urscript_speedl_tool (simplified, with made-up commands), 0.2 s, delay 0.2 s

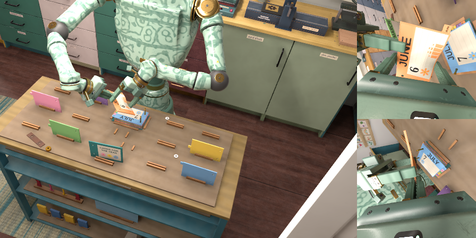R -205 971 1052, 67 65 36, -58 76 -30, 3. L -159 995 1040, -59 76 -29, 68 65 34, 95. Base. Camera 1166, 7 72 69, 100 -10 0

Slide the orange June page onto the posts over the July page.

right: speedl(in_tool([0.000, 0.000, 0.000, 0.00, 0.00, 0.00]), a=5)
right: rq_move(199)
left: speedl(in_tool([0.000, 0.000, 0.000, 0.00, 0.00, 0.00]), a=5)
left: rq_move(37)
set_base([0.000, 0.000, 0.00])
